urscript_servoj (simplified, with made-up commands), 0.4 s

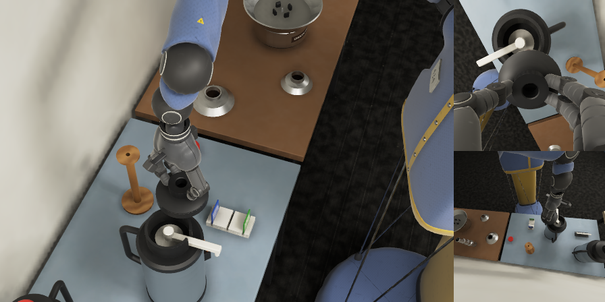R joints 113 8 -108 104 -70 19 -134, 672 127 373, 0 0 -100, 75 -66 0, 45, tips 0 -34 176, 15 32 177, -15 34 177. Torso joints 756. Base. Camera 516 873 1500, 5 -60 -80, -100 -8 0
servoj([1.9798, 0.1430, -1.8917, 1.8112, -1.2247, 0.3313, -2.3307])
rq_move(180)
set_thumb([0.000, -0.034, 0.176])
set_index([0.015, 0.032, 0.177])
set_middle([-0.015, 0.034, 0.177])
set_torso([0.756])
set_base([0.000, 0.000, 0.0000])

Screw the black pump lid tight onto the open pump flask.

servoj([1.9621, 0.0271, -1.9073, 1.6648, -1.2050, 0.3506, -2.4762])
rq_move(204)
set_thumb([0.000, 0.003, 0.161])
set_index([0.015, 0.006, 0.169])
set_middle([-0.015, 0.003, 0.168])
set_base([0.000, 0.000, 0.0002])
